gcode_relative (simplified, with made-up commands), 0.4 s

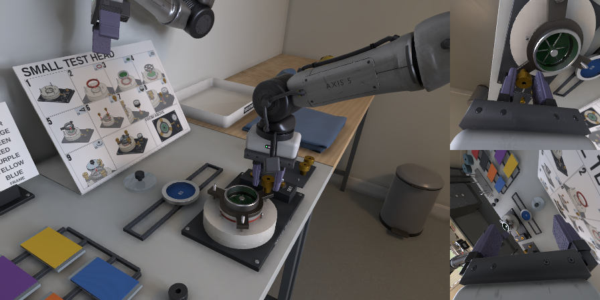R 375 43 315, 2 54 -84, 37 -79 -50, 94. L 38 272 102, 0 0 -100, 90 -44 0, 31. Base. Camera 204 797 464, -13 -87 -49, -99 11 6

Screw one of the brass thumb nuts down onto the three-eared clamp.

T2 G91 G1 X-0.5 Y0.7 Z0.1 A0.0 B-0.3 C18.3 S16.5
